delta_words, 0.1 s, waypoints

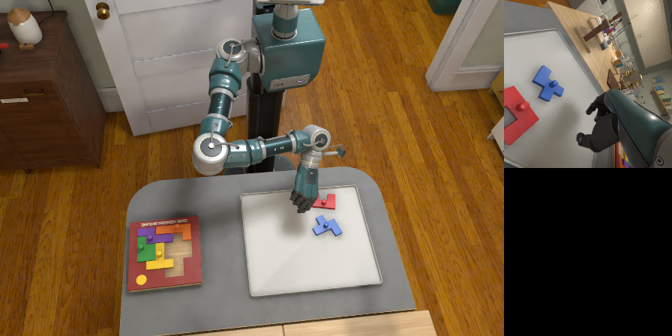R 178 1167 607, -33 94 -11, 14 -7 -99, 25, tips 15 19 125, 15 75 126, 7 44 74, -9 40 66, -21 39 60. Base. Camera 1260, 2 85 53, 100 -3 0

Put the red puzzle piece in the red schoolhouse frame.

R right 51 down 3 away 18 ccw 7 tipright 1 close 1t500500500i500500500m500500500r500500499l501500499 B500500500
